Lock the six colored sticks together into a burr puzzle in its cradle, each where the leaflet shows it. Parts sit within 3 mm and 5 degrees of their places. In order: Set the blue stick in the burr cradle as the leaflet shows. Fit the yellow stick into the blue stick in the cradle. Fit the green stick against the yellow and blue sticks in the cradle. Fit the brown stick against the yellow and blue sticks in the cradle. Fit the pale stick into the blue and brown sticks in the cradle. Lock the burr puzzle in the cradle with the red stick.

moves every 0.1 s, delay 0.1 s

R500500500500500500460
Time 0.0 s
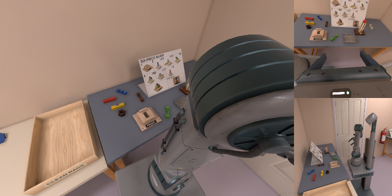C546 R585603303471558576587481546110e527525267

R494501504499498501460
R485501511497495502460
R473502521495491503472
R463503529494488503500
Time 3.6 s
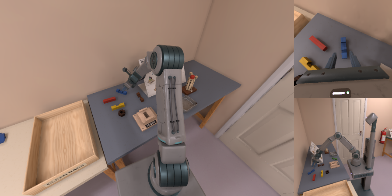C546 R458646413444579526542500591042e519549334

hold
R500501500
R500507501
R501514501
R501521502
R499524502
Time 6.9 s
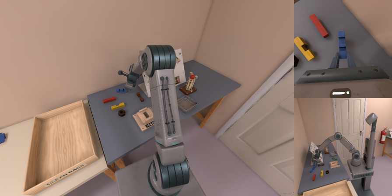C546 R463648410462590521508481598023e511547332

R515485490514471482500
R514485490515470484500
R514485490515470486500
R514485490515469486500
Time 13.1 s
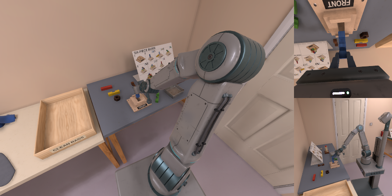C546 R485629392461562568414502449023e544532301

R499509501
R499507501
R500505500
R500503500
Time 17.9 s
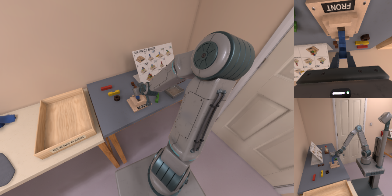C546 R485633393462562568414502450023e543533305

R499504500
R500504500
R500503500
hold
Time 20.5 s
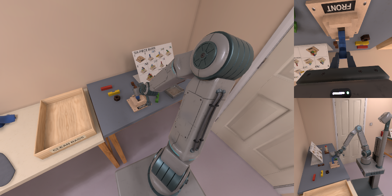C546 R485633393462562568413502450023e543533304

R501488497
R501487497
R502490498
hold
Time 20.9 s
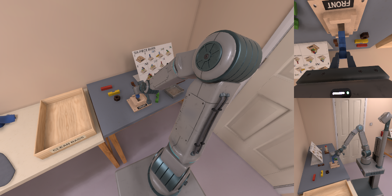C546 R486629392462562568414502450023e542531300

hold
hold
hold
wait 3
R499505502
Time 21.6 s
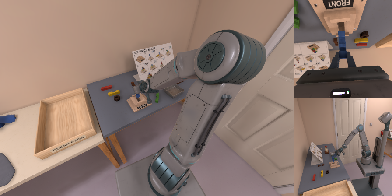C546 R486628392462562568414502450023e542531299

R498511503501499501500
R498513503
R499511502500500500500
R499507500
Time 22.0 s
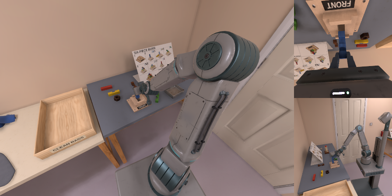C546 R485632393460561568414501449023e544533303

R499506500
R501506500
R500507500
R499509501
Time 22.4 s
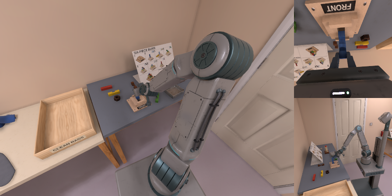C546 R485634393461562568414502449023e543533305

R500510501
R499509501e505506511
R500508501e504505509
R499506502e502504507
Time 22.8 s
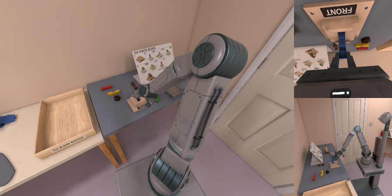C546 R485638393461562568414502449023e544535309

R499505501
hold
R500502500
hold
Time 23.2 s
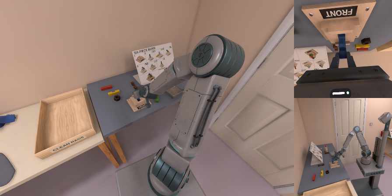C546 R484639394461561568414502449023e545536311

hold
R500501501500500500519
hold
hold
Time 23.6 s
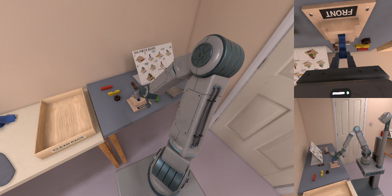C546 R484639394461561568414502449036e545536311

R500500500
hold
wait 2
R503489496500500500540
R504480492500499499540
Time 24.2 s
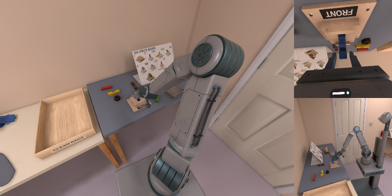C546 R484639394461561568414502449042e545537312

R496480492498491494540
R485489498496482488528
R477499505496475483500
R474506507498470480500
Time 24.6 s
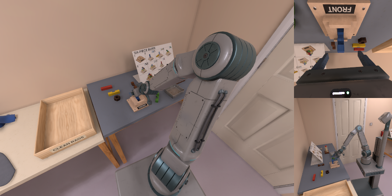C546 R483633392458566562421507440110e544533305

R473509508501468480500
R475509509503467481500
R476508508505467482500
R476508508507466483500
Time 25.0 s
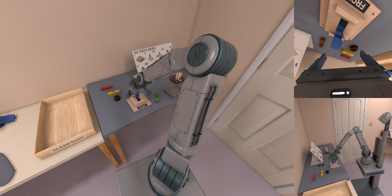C546 R473636395456579543457524413110e542537315

R476508508507466484500
R477507508507466485500
R478506508507466486500
R478507508507465487500
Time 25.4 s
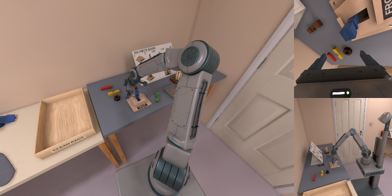C546 R463639398458586529508536407110e542546327

R479507508507465488500
R479507508507465488500
R480506507508465487500
R480507507508465487500
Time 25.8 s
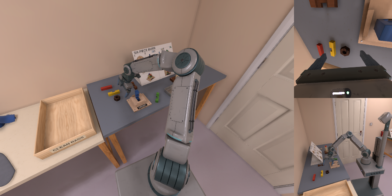C546 R455641402462591517557538427110e540556340

R481507508509465486500
R481507510510465486500
R481506510511466486500
R481506510512467486500
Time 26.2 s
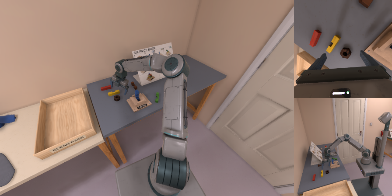C546 R447643405473596512590530468110e531565348

R480506511514467487500
R480505512516468488500
R482504511515472490500
R485503510513477492500
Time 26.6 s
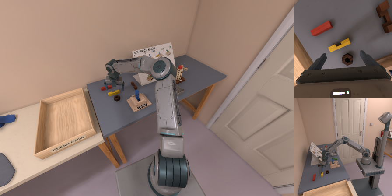C546 R440646410484597520598513516110e520569352

R489502507510484496500
R492501505507489498500
R497500502504495499500
hold
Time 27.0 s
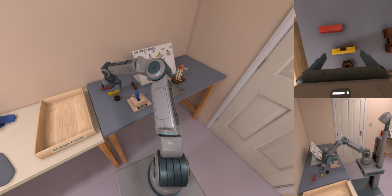C546 R435647413486594530591501541110e515570352

hold
hold
R500505501
R500510503
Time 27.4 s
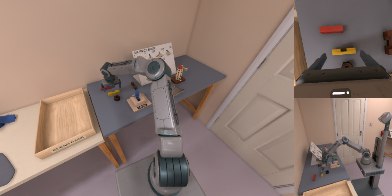C546 R434647414486594531591500542110e515570352

R500516504
R499518505500499500500e500513507
R499520504
R499520504
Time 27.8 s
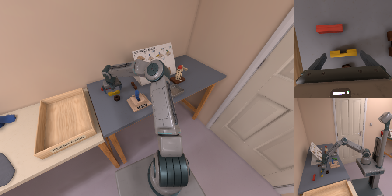C546 R434653415485594531590500543110e514573354

R499517502
R499513501
R500509501
R501505501
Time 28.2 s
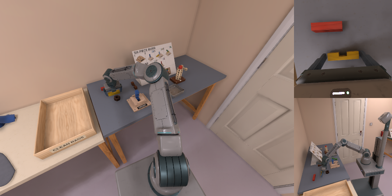C546 R434659416485594531590500543110e513577355

R500503500
hold
hold
R500500500500500500460
R500500500500500500460
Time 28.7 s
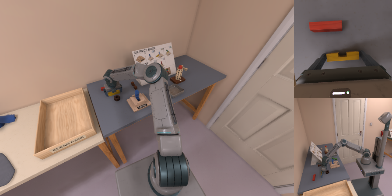C546 R434660416485594531590500543110e513578356

R500500500500500500460
R500500500500500501490
R500500500500500501490
R500500500500500500490
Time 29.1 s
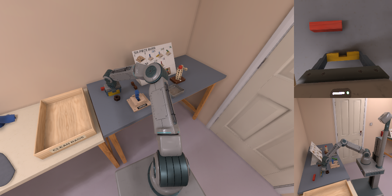C546 R434660416485594531590500543095e513577356

hold
hold
hold
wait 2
R500489500
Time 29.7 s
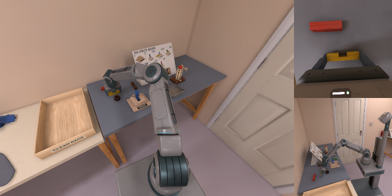C546 R434660416485594531590500543095e513577356

R500476500
R500460500
R500450500
R501441500499502500500e504481489
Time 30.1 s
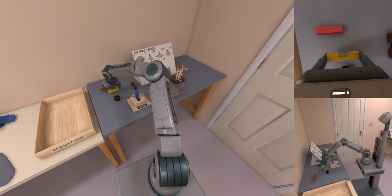C546 R434650416485594531590500543095e514574354

R502439500499505500500
R508451498500517500500
R514468495500529500500
R520482492500536500500
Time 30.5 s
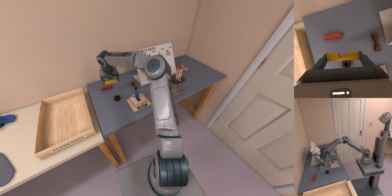C546 R436629416490594533596500529095e514566349

R524488491500538499500
R526493489500538499500e495485487
R527495488500538500500
R528498488499537500500
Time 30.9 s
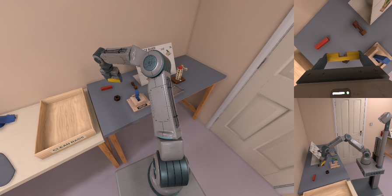C546 R445624412508594534597500477095e511558342

R527498488499537500500
R526499487499538499500
R527500486500538499500
R527500486500538500500
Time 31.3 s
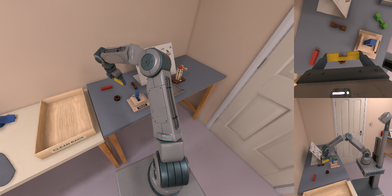C546 R456624406523594525573500432095e510554338

R526500486500537500500e503497497
R525499486500537500500
R525500486499538500500
R525500485499538500500
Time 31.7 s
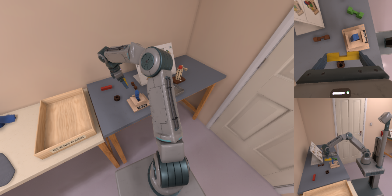C546 R467624400532594511529501404095e510552336

R525500485500538500500
R525500486500537500500
R524500486500537500500
R523501486499538500500
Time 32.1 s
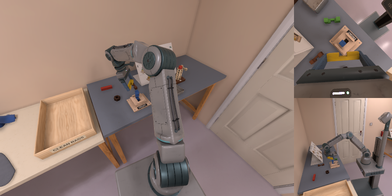C546 R476624395533594493477500403095e512550335

R522502486500538500500e513495496
R522505486500537500500e515495496
R521510487500536500500
R517522489499531500500
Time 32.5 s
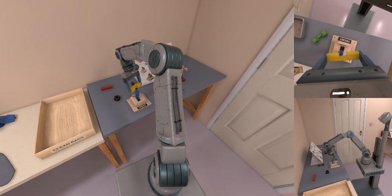C546 R485625389525594478432501427095e517548333

R512534492500524500500
R506543496500514500500
R503542499
R500533500
